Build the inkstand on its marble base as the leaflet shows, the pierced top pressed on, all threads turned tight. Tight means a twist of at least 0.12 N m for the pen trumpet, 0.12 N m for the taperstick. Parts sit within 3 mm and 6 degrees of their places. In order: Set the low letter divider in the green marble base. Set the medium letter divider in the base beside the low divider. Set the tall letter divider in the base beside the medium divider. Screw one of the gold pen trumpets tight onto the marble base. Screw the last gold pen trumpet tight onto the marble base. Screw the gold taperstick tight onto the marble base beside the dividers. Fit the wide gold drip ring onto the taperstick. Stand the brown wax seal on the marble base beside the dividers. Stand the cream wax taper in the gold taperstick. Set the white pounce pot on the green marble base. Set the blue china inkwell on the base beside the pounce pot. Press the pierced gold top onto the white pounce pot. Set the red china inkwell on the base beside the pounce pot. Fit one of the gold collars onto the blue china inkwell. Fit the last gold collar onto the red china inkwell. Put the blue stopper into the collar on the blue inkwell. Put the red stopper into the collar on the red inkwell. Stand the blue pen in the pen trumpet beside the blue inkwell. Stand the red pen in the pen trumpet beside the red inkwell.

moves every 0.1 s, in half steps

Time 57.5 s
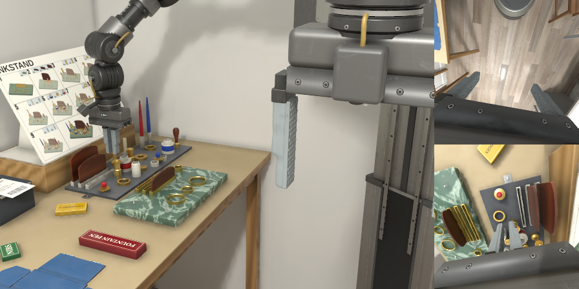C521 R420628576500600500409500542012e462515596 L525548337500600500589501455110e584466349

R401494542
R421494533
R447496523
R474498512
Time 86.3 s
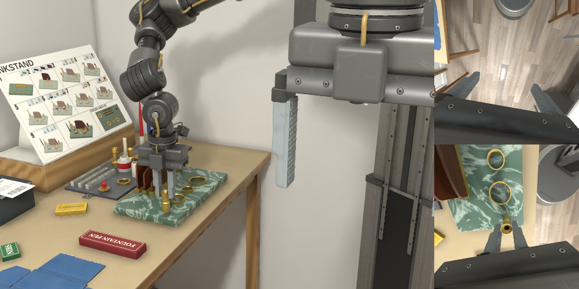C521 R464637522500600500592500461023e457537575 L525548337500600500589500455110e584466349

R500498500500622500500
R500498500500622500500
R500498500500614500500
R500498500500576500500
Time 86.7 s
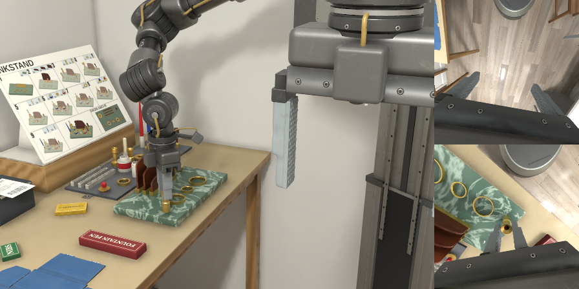C521 R464637522500600500536500407023e458539576 L525548336500600500589500455110e584466349

R500498500500534500500
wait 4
R500496500
hold
hold
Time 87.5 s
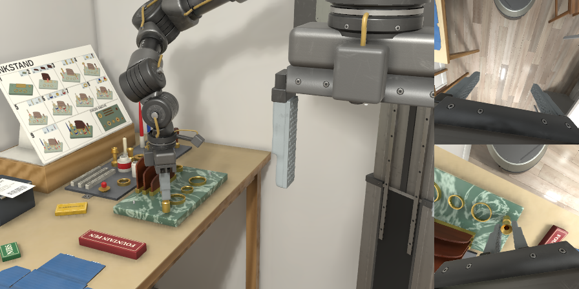C521 R464637522500600500521500402023e459539576 L525548337500600500589500455110e584466349

R500496500500500500510
R500496500500500500509
hold
hold
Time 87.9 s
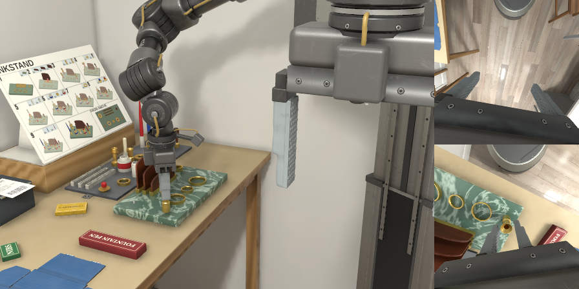C521 R464636522500600500521500402032e459539576 L525548336500600500589501455110e584466349

R500500500500476500500
R500500500500432500500
R500500500500396500500e493488495
R502500500500380500500
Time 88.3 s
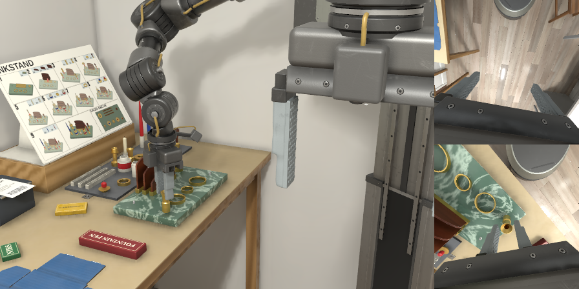C521 R464636522500600500564500423032e458538576 L525548337500600500589500455110e584466349

R502498500500380500500
R502500500500378500500
R500500500500378500500e491486494
R500500502500378500500
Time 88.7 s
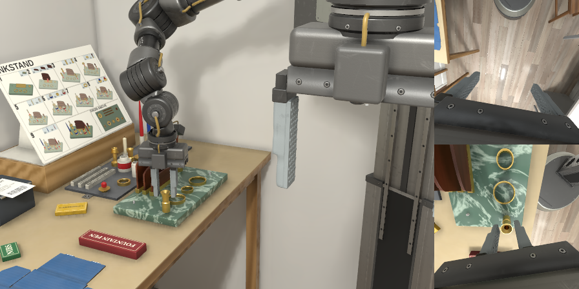C521 R464636522500600500600500494032e457536575 L525548337500600500589501455110e584466349

R500498500500380500500
R500500500500378500500
R500500500500378500500
R500500500500378500500e490486490
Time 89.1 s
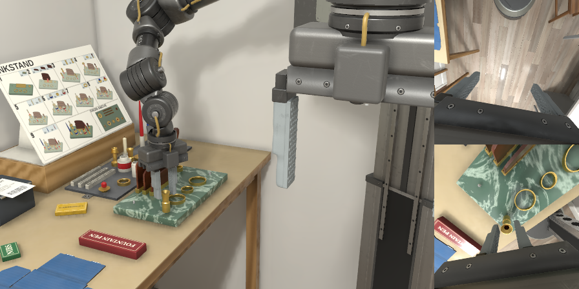C521 R464636522500600500573500568032e456534574 L525548336500600500589501455110e584466349

R500498500500378500500
R500500500500378500500
R500500500500378500500
R500500500500378500500
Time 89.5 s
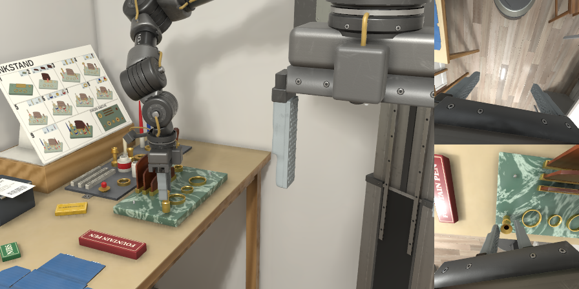C521 R464636522500600500500500600032e454532572 L525548336500600500589501455110e584466350

R500498500500378500500e492486488
R500500500500378500500
R500500500500378500500
R500500500500380500500
